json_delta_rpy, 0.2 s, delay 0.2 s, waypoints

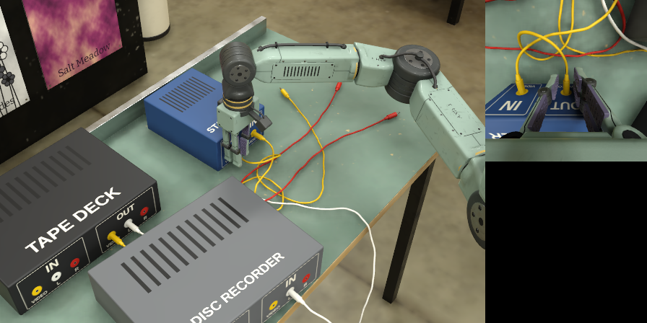R 796 -84 50, 0 0 -100, 25 97 0, 27. Base. Camera 322 845 1038, 32 -64 -70, -90 -44 -1

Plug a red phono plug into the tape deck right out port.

{"arm": {"position": {"x": 0.1, "y": -0.5, "z": -0.4}, "rotation": {"roll": 0.1, "pitch": -0.5, "yaw": -0.8}, "grip": 0.33}, "base": {"forward": 0.3, "left": 0.0, "turn_left": 0.0}}
